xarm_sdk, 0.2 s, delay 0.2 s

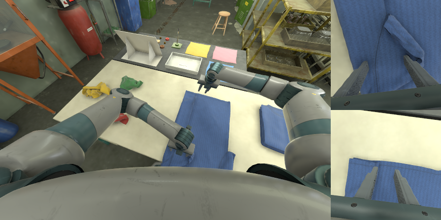R 707 -292 909, 30 -6 -95, -34 -94 -5, 41. L 266 -86 839, -1 -3 -100, -34 -94 3, 89. Base. Head 0 58. Camera 125 -3 1559, 53 0 -85, 0 -100 0
right.set_servo_cartesian([706.7, -292.4, 909.2, -176.8, -17.5, -20.9])
right.set_gripper_position(273)
left.set_servo_cartesian([265.7, -86.5, 839.2, 178.3, 0.3, -19.8])
left.set_gripper_position(590)
base.move(0.0, 0.0, 0.0)
head.move(-0.1, 57.9)

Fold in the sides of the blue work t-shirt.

right.set_servo_cartesian([706.7, -292.3, 909.3, -176.8, -17.5, -20.9])
left.set_servo_cartesian([258.3, -106.1, 840.3, 178.3, 0.2, -19.8])
left.set_gripper_position(816)
base.move(0.0, -0.1, 0.0)
